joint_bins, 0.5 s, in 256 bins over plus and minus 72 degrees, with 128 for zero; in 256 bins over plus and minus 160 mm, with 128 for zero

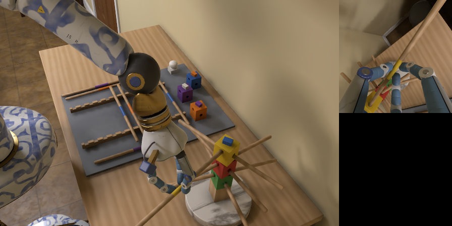R joints 25 20 -13 106 -13 35 -140, 449 -349 230, 15 -37 -91, -36 84 -40, 15, tips 0 -15 148, 14 9 147, -13 9 147. Torso joints 574. Base. Camera 272 -706 807, 29 67 -68, 92 -40 0

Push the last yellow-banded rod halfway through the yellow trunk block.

121 136 129 116 126 136 137 22 128 128 128 128 128 128 128 128 128 128 128 128 128
